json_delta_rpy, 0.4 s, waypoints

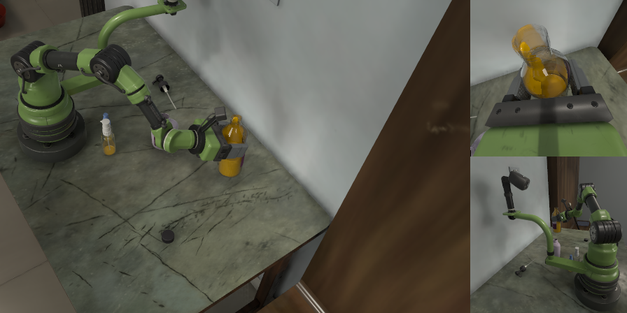R 384 322 188, 23 92 -33, 97 -23 3, 63. Camera 933 -220 1067, -45 45 -77, 59 80 12

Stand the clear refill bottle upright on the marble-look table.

{"arm": {"position": {"x": 84.2, "y": 24.2, "z": -32.9}, "rotation": {"roll": 1.1, "pitch": 1.6, "yaw": -19.0}, "grip": 0.58}}
